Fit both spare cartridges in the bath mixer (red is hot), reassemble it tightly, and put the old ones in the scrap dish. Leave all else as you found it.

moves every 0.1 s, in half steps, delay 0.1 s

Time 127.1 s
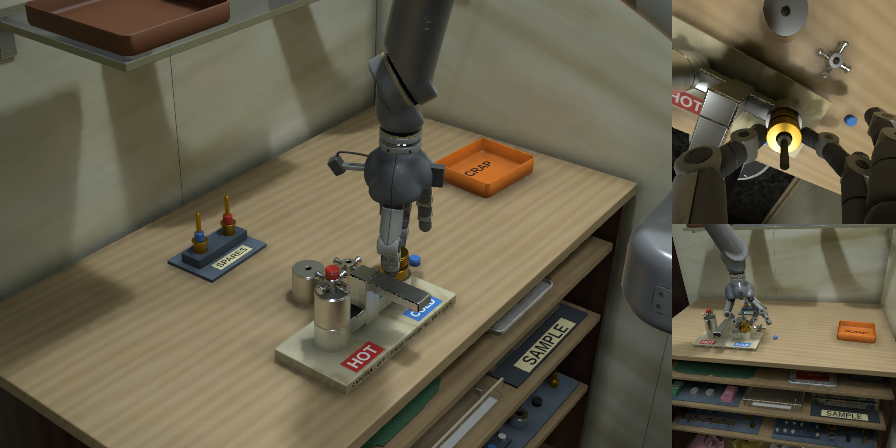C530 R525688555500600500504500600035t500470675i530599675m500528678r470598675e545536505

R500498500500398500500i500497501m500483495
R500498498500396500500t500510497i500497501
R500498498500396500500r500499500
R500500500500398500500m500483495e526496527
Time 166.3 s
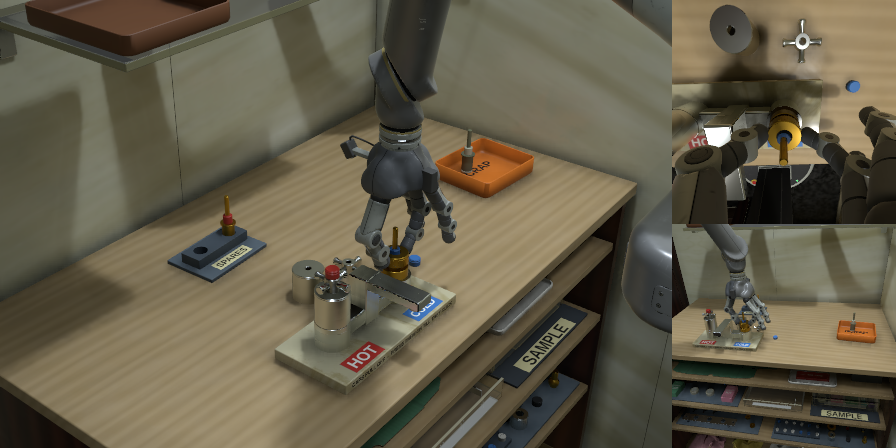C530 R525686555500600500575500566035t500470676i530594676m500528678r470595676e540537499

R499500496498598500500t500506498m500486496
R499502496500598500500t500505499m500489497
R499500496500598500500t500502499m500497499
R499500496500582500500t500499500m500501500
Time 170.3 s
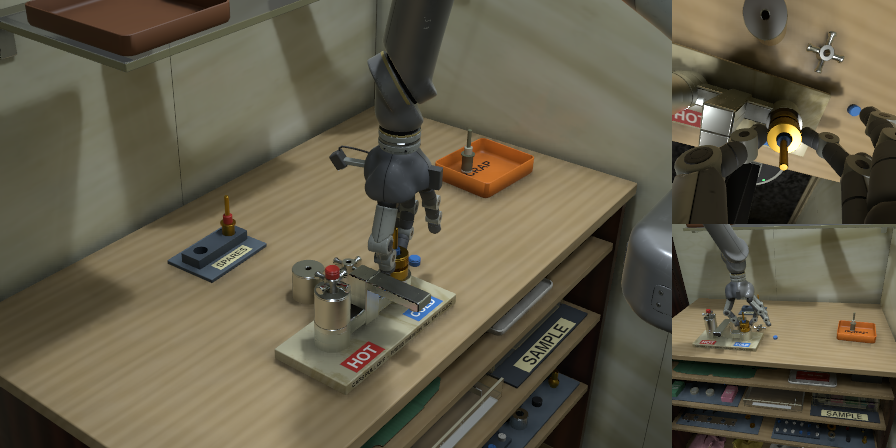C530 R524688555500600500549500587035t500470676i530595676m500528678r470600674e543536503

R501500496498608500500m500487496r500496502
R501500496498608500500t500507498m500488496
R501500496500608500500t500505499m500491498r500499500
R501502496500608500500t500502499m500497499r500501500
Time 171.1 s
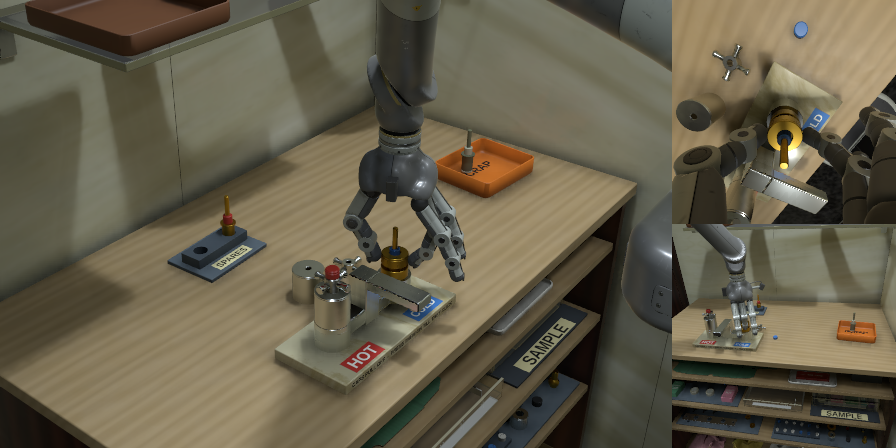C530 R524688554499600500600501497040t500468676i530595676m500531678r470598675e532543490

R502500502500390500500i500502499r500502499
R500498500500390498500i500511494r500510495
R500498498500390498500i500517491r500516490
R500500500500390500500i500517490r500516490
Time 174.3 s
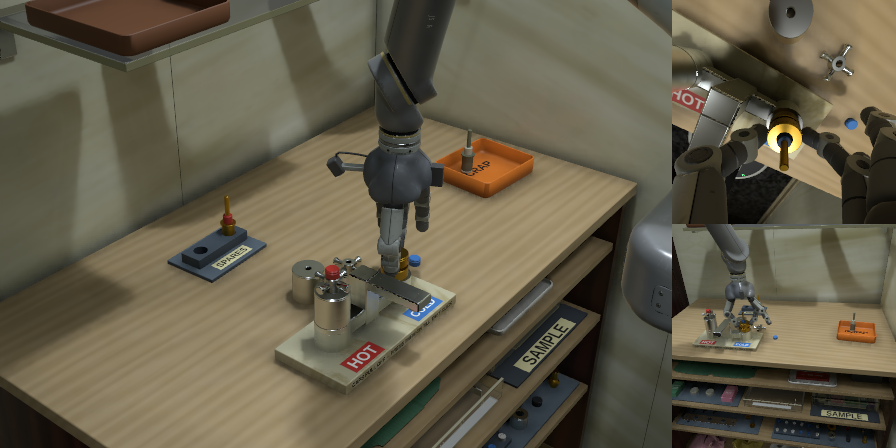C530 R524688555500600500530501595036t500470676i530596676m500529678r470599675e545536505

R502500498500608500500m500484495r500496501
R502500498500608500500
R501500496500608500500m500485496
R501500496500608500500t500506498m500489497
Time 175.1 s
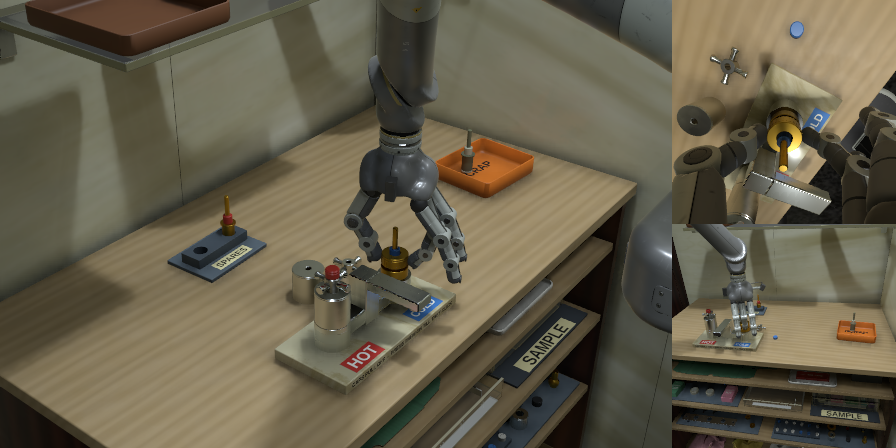C530 R524688554499600500598501479039t500469676i530595676m500531678r470595676e531545489

R502500500500396500500t500496500m500503500
R500500502500388500500i500505497r500505498
R502500502500390500500i500511494r500511494
R500500500500392500500i500519489r500517490
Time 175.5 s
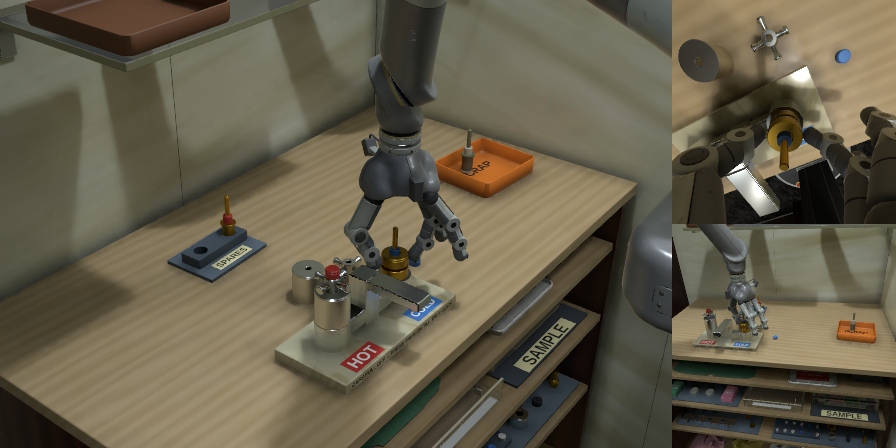C530 R524688554500600500588500548045t500465676i530597675m500533678r470598675e536541495

R500498500500392500500i500520488r500516490
R502498500500390500500i500517489r500514490
R502500500500390500500i500510492r500511492
R500500500500392500500i500505495r500509493
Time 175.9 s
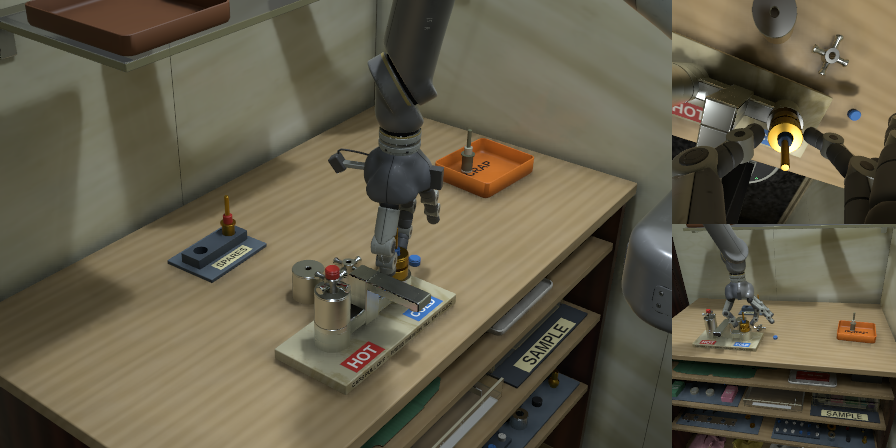C530 R525688554500600500523500597046t500465676i530620661m500534678r470616663e543536503

R500500500500394500500i500504496
R500500500500392500500r500503497
R500500500498392498500i500505496
R500500500500392498500r500501499
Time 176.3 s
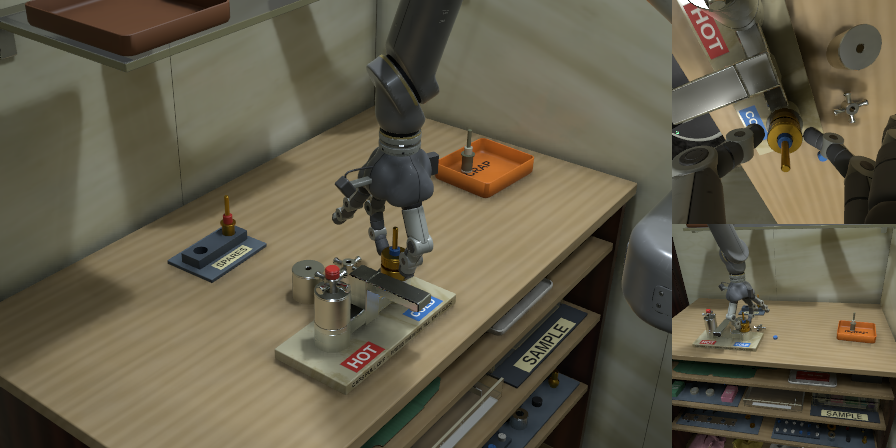C530 R525688554500600500443500582046t500465676i530620661m500534678r470623658e551534511

R500500500500392500500i500505496
R502500500500392500500t500504500i500502498m500495500r500501500
R502500500500394500500t500505500m500494500e528500524
R500500500500400500500
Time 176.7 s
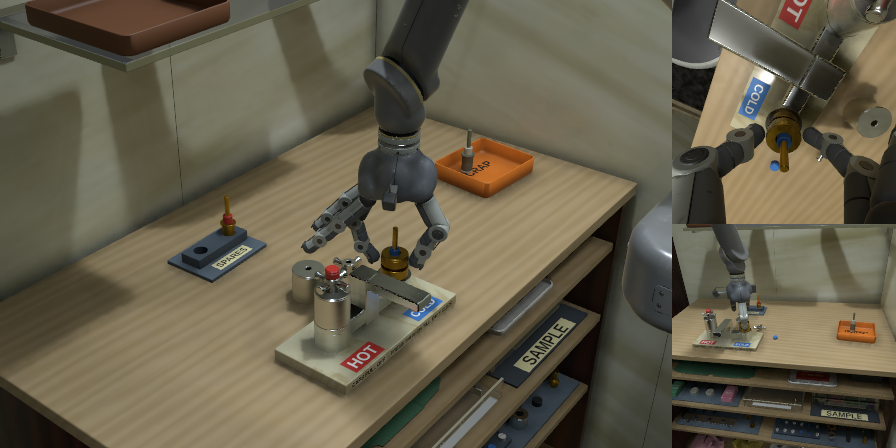C530 R525688554500600500401500513042t500466676i530623658m500532678r470625656e558533518

R500498500500438500500t500503499m500494498r500499501
R500498500500480500500t500511497i500499501m500483494r500496503
Rt500519494i500495504m500473489r500492506
Ri500492507m500474490r500493506
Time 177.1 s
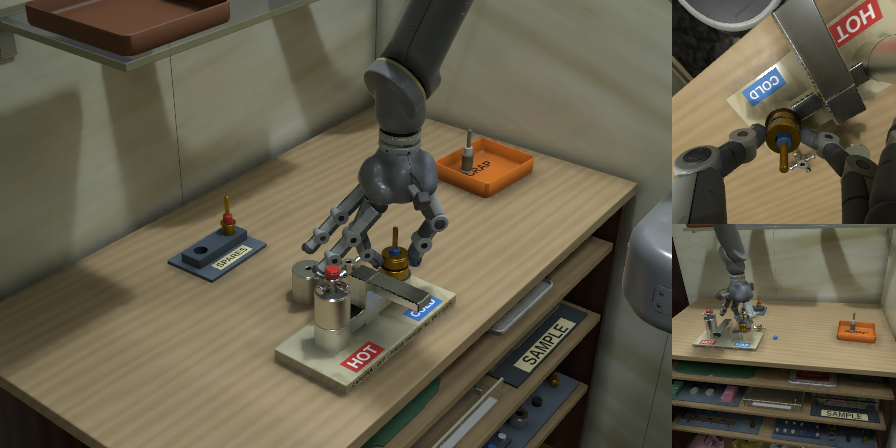C530 R525688554500600500403500475035t500469676i530620661m500527677r470621660e561533521

R500498502500508500500i500491507m500476491r500492506
R500500502500546500500t500517495i500492506m500477492r500492506
R500500500500588500500t500516495i500492505r500492506
R500498500500608500500t500515496m500478493r500492505
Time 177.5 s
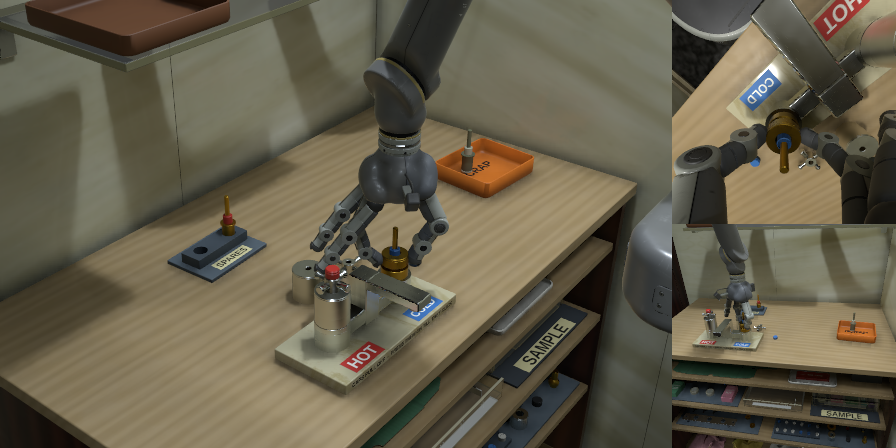C530 R525688554500600500400500499034t500469675i530611668m500527677r470613667e560533520

R500500500500610500500t500514496i500495503m500479494r500492505
R500500500500610500500i500493504m500480494r500493504
R502500500500610500500t500513496m500481494r500493504
R502500500500608500500t500512496m500482494r500494503
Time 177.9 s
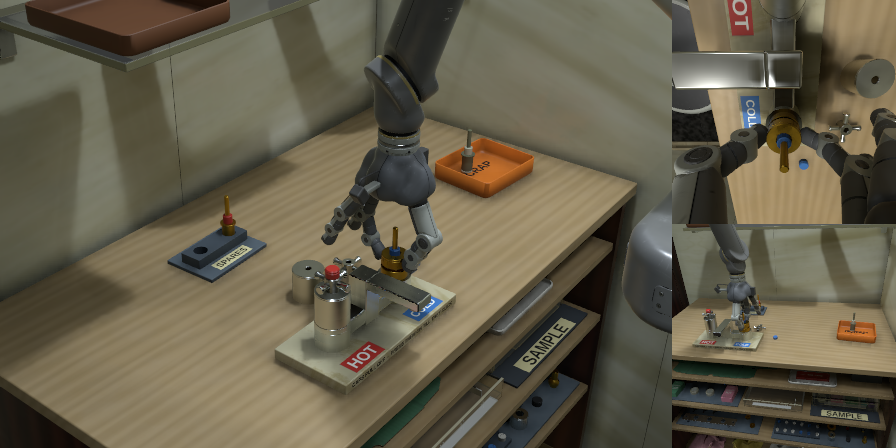C530 R524688554500600500441500581035t500470675i530602673m500528678r470603673e552534512

R502500500500608500500t500511497i500497502m500483495r500495502
R502500498500608500500t500510497i500497501m500484495r500496502
R502500498500608500500r500496502
R502500498500608500500
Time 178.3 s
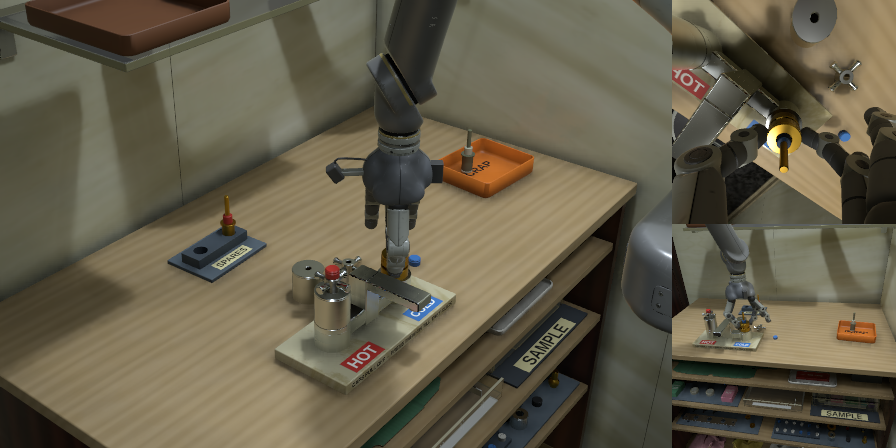C530 R524688555500600500510500600035t500470675i530599675m500528678r470598675e546535507

R503500495500608500500i500497501
R503500495498608500500
R501500496498608500500e460524457
R501500496500610500500
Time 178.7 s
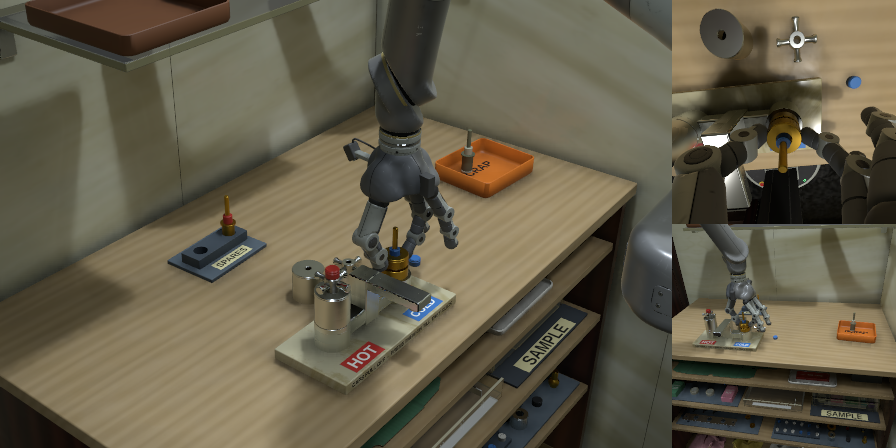C530 R524688555499600500580501560035t500470675i530596676m500528678r470595676e539539499

R501500494500608500500t500508498m500487497
R501500494500608500500t500503499m500495499
R499500494500594500500t500499500m500501500
R499500494500516500500t500498500m500502500
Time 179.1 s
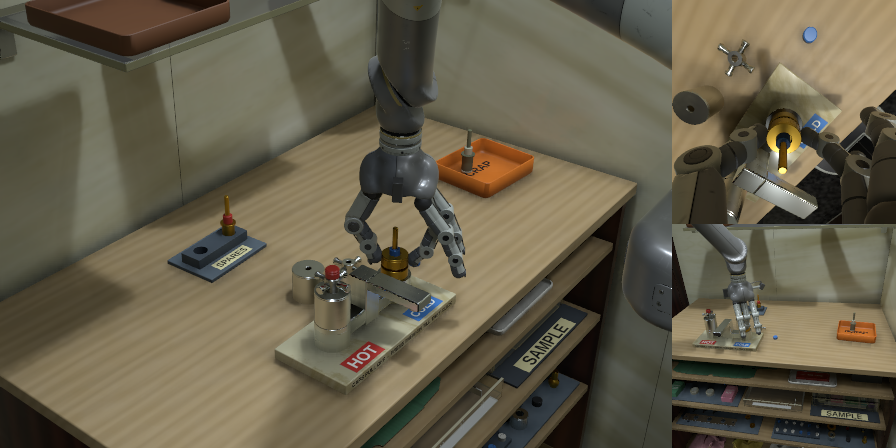C530 R525688555500600501598500482036t500469676i530596676m500529678r470595676e531545489

R499500494498432500500t500497500m500503500
R502500500498396500500t500497500
R502500502500390500500
R500500500500390500500t500498500i500512494m500501500r500512493
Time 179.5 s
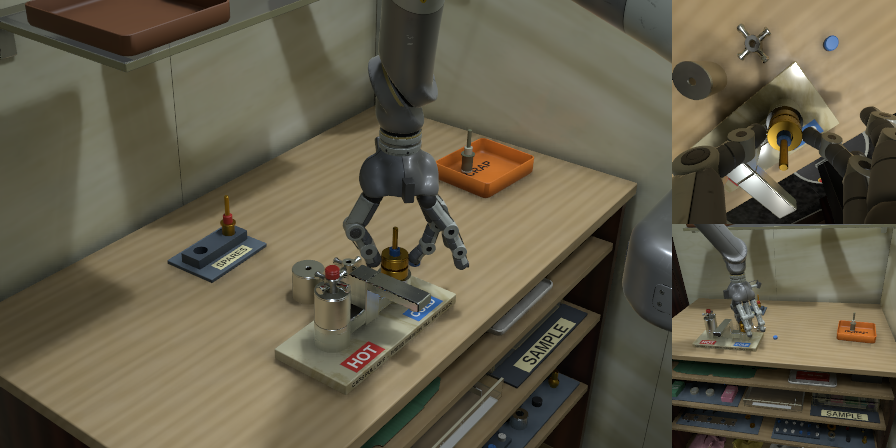C530 R525688554499600500596501528042t500466676i530595676m500532678r470595676e533543492

R500500500500390500500i500517491m500501500r500517491
R500500500500392500500i500517490r500519488
R500500500500392500500i500513491r500514491
R500500500500392500500i500511492r500510492
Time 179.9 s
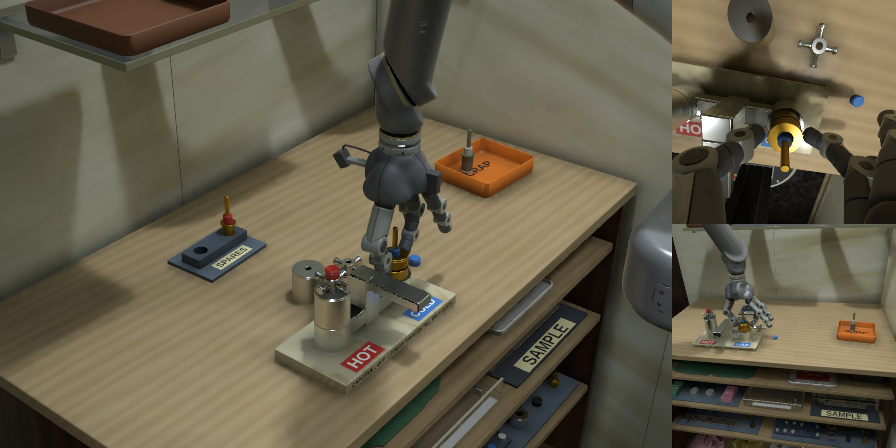C530 R524688554500600500543500590045t500465676i530612667m500533678r470613667e541537501

R500498500500392500500i500509493r500508493
R502500500500392500500i500506495r500506495
R502500500500392500500i500503497
R500500500500392498500i500503497r500502498
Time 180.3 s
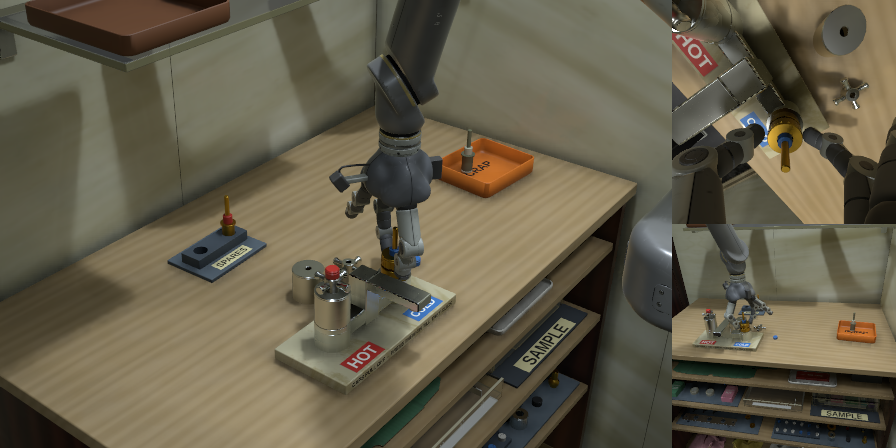C530 R525688554500600500462500593045t500465676i530622660m500533678r470623658e548534509

R500500500500392498500
R500500500498392500500i500505496r500501499
R502500500498392500500t500504500i500503497m500495500
R502500500500392500500t500505500
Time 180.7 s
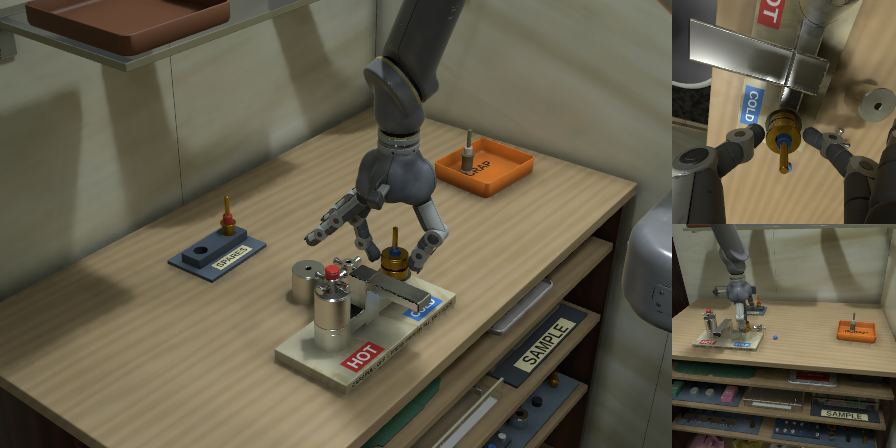C530 R525688554500600500403500524044t500465676i530624658m500532678r470625657e557533518

R500500500500400500500i500501499
R500500500500440500500i500500501m500494499r500499501
R500500500500480500500t500510497i500495504m500483494r500495505
Rt500518494i500493506m500473490r500493506
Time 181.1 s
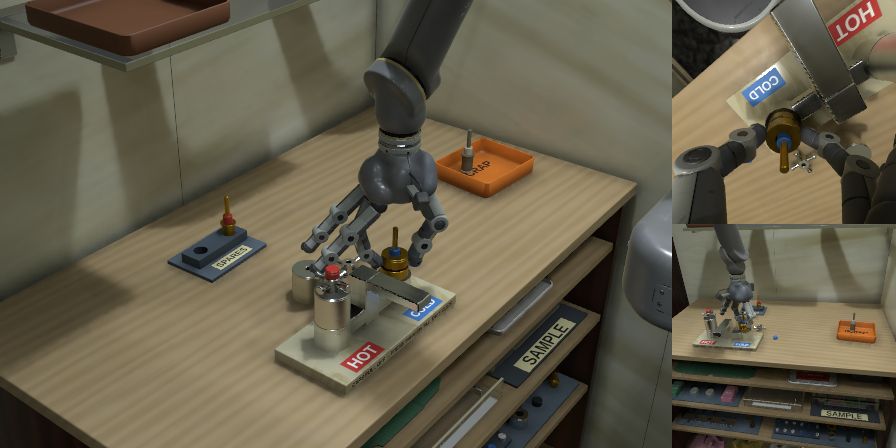C530 R525688554500600500403500476037t500468676i530625657m500528678r470625657e561533521

Ri500490508m500475491r500493506
R500498502500510500500t500516495i500494505m500478492r500492506
R500498502500548500500t500514496i500495503m500479493r500492506
R500498500500588500500i500497502m500480493r500492506
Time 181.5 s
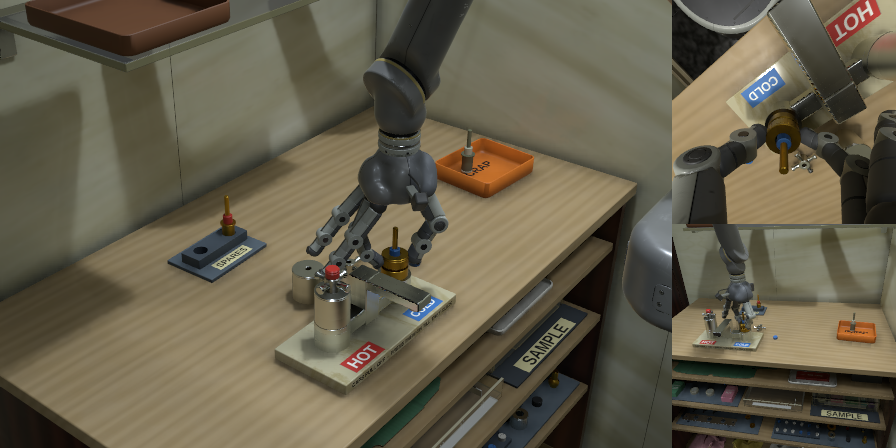C530 R525688554500600500402500483035t500469675i530611668m500527678r470615665e561534521

R500498500500606500500i500497502m500480494r500492505
R500498500500610500500t500513497i500494503m500481494r500492505
R502498500500610500500i500496502
R502500500500608500500t500512497i500497502m500482494r500494504e462504463
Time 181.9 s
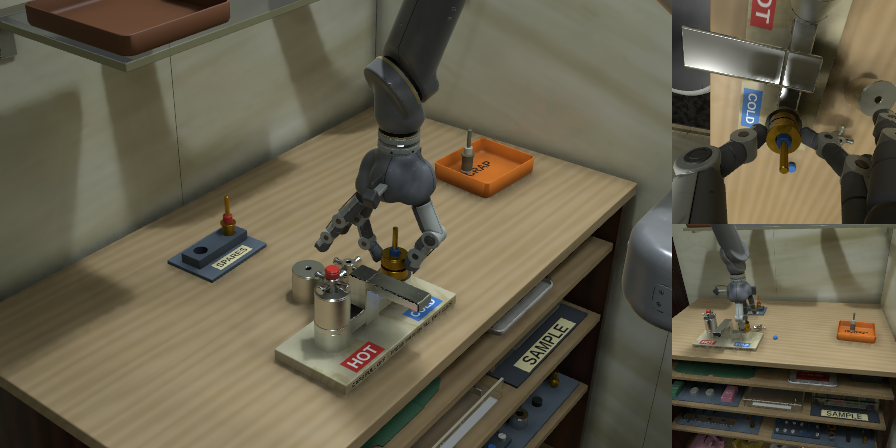C530 R524688554500600500419500559035t500469676i530605672m500527678r470606671e555534516

R502500500500608500500t500510497i500495503m500483495r500495503
R502500498500608500500t500509498m500485496
R502500498500608500500t500508498i500498501m500487496r500499500
R502500498500608500500t500507498i500499500m500487496
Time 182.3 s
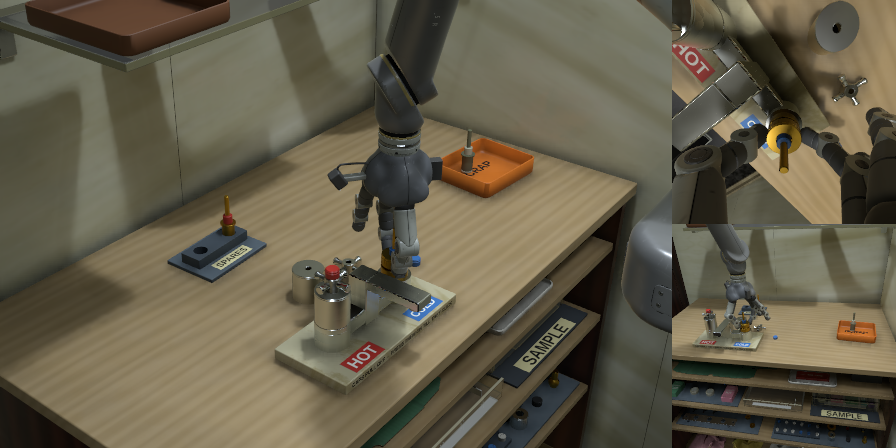C530 R524688555499600500499500600035t500470676i530601674m500528678r470600674e546535506

R502500498500608498500t500506498i500499500m500489496r500499500
R501500496498608500500m500489497r500497501
R501500496500608500500i500497501
R503500495500608500500t500508498i500497501m500484496r500497501
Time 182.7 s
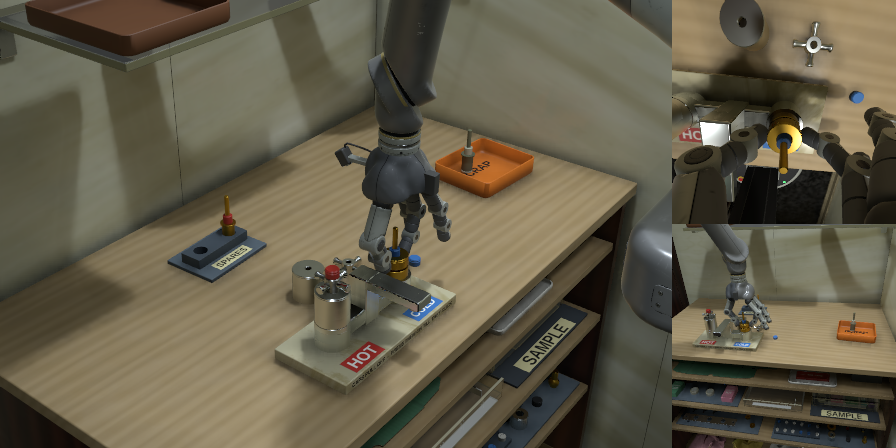C530 R524688555499600500566501575036t500470676i530599674m500529678r470598675e540538500

R501500496500610500500t500510497i500497501m500482494r500497501
R501500496500610500500t500508498m500486496r500498501
R501500494498608500500t500503499i500501500m500496499r500501500
R499500494498592500500t500499500m500501500r500502499
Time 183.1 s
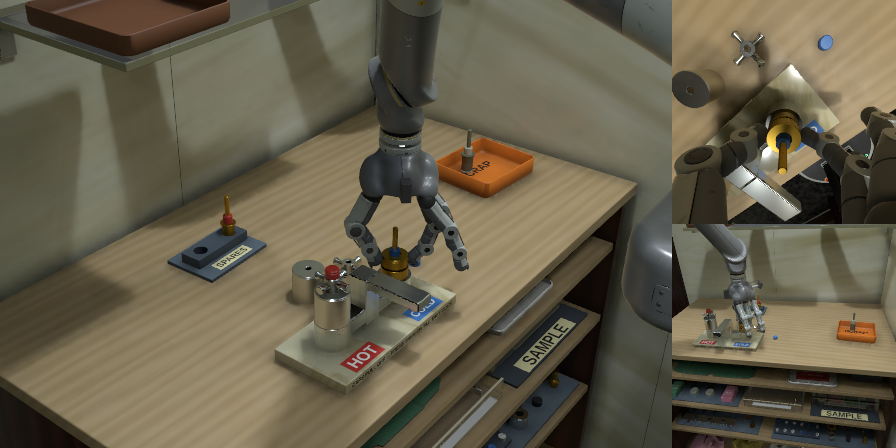C530 R525688555500600501600500501036t500469676i530596676m500528678r470595676e532543491

R499500494500516500500t500498500m500503500
R499500496500434500500t500497500m500503500
R502500500500396500500t500496500m500503500
R502500502500388500500t500497500
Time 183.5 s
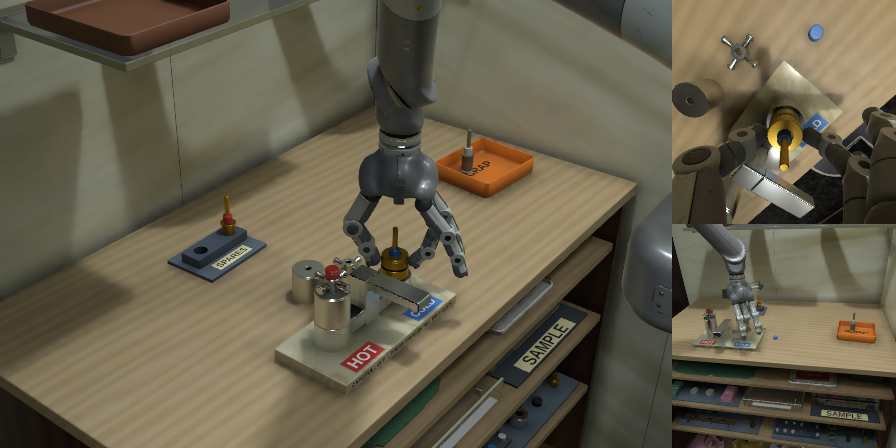C530 R525688554499600500600501507042t500467676i530598675m500532678r470597675e531545490

R500500500500390500500i500512493r500512493
R500498500500392500500i500517490r500517490
R500500500500390500500i500516490r500516490
R500500500500390500500i500515489r500513491
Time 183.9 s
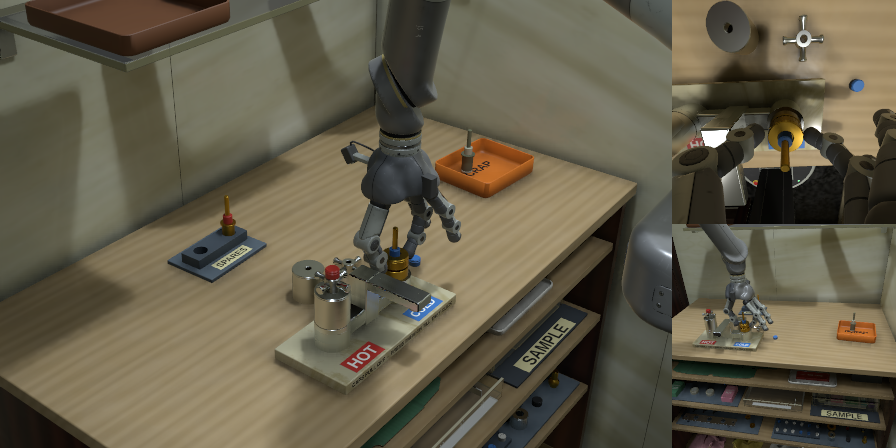C530 R525688554499600500561500579045t500465676i530610668m500533678r470610668e539539499

R500500500500392500500i500511491r500510492
R500498500500392500500i500508493r500508494
R502500500500392498500r500506496
R502500500500392498500i500502498
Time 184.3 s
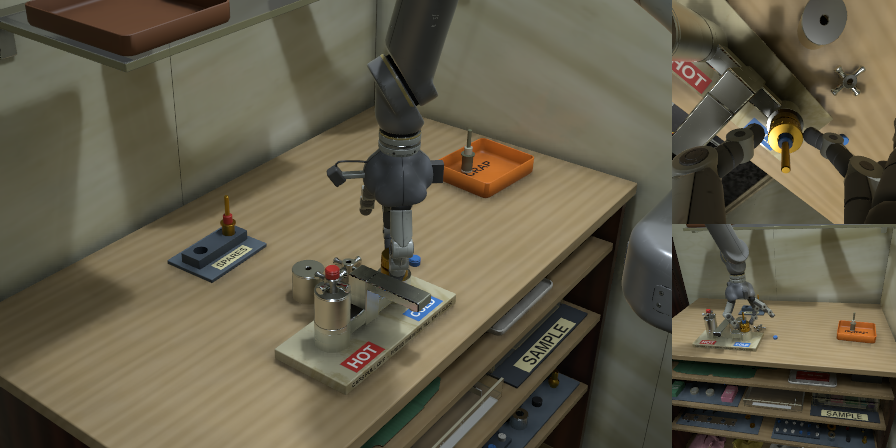C530 R525688554500600500471500596045t500465676i530623658m500534678r470623658e548535508

R500500500498394500500r500501499
R500500500498392500500i500501499
R500500500500392500500
R500500500500392500500t500504500m500495500r500501499
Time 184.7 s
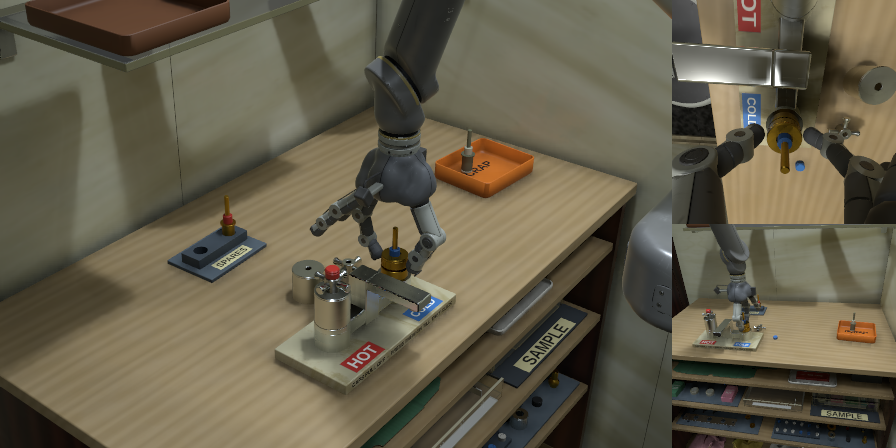C530 R525688554500600500415500552045t500465676i530624657m500534678r470624657e553534514

R500500500500394500500t500505500m500494500
R502500500500400500500m500494500
R502500500500438500500t500499500m500494500
R500500500500480500500t500509497i500498502m500485495r500498502
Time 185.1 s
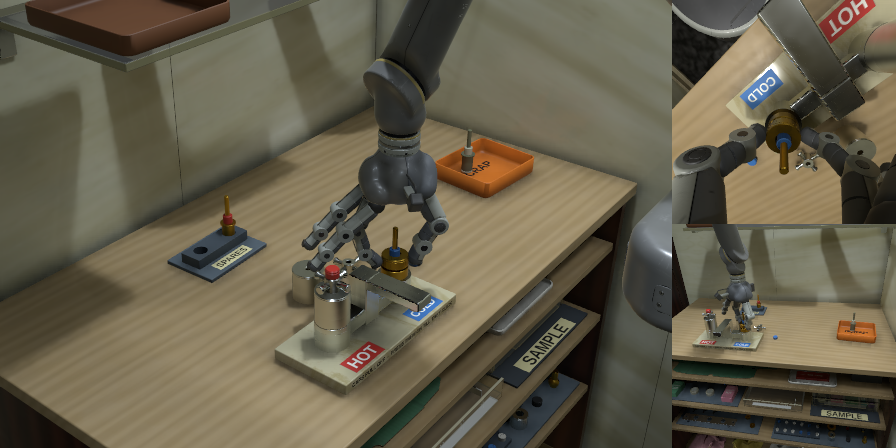C530 R525688554500600500402500479038t500468676i530624657m500529679r470625657e560534520

Rt500523492i500496504m500465485r500494505
Rt500535485i500493506m500451472r500493506
Ri500492506r500492506
Rt500534485i500492506m500451473r500492506
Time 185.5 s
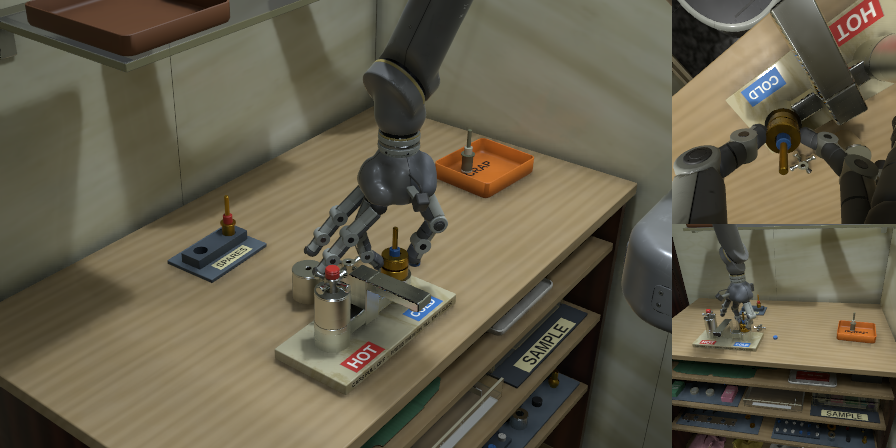C530 R525689554500600500403500476033t500470675i530619661m500526678r470619662e561534521

R500498500500518500500t500533486i500492506m500452474r500492506
R500498500500548500500i500492505r500492505
R500498500500568500500t500532487i500492505r500492505
R500498500500574500500i500492505m500453475r500492505
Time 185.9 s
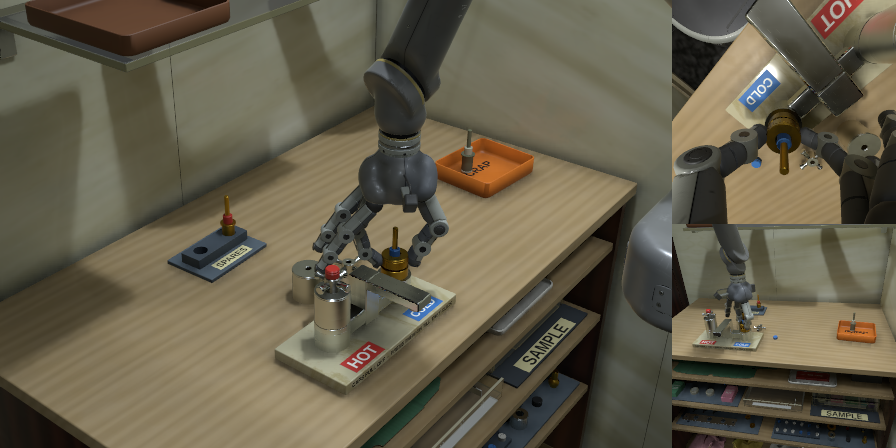C530 R525689554500600500400500507033t500470675i530608669m500526678r470608669e559534519

R500498500500574500500i500492505r500492505
R500498498500574500500t500531487i500492505r500492504
R500498498500568500500i500492504r500493503
R500498498500560500500
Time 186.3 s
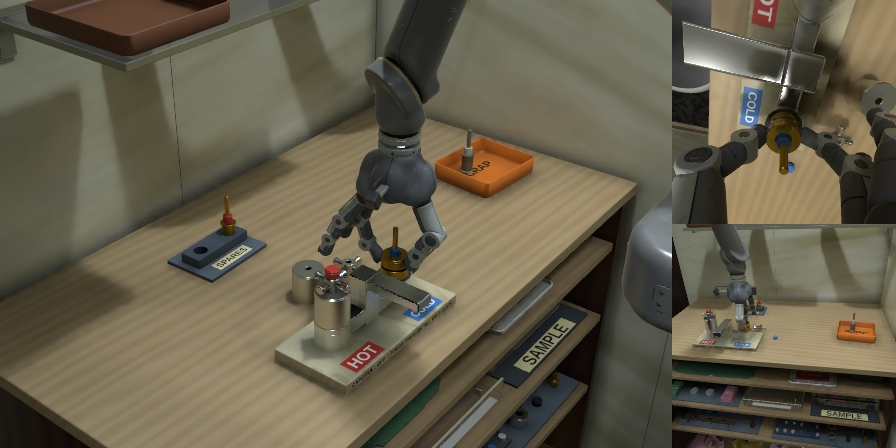C530 R524689554500600500415500553033t500470675i530600674m500526678r470599674e555534516

R502498498500556500500m500454476r500496502
R502498498500554500500i500498501e477502477
R502498498500554498500
R502498498500552498500
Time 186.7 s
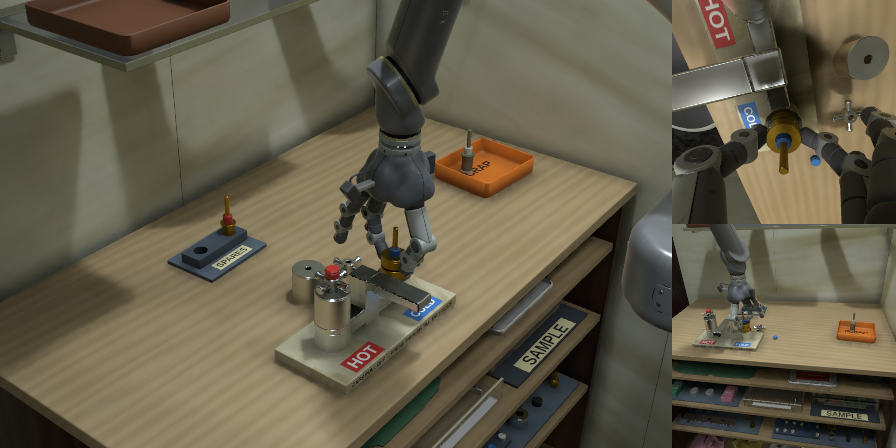C530 R524689555500600500446500584033t500471675i530596676m500527678r470595676e551534512

R502498498498552500500i500499500
R502498498498554500500t500530488
R502498498500554500500
R499498496500554500500
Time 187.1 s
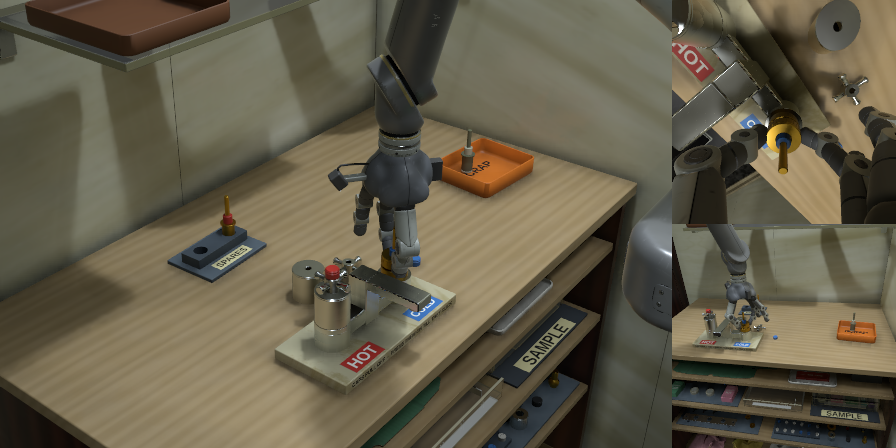C530 R525689555500600500488500599032t500471675i530594676m500527678r470594677e546535507

R499498496500554500500
R502498498500556500500
R502498498500556500500t500529488m500455477
R501498496498556500500
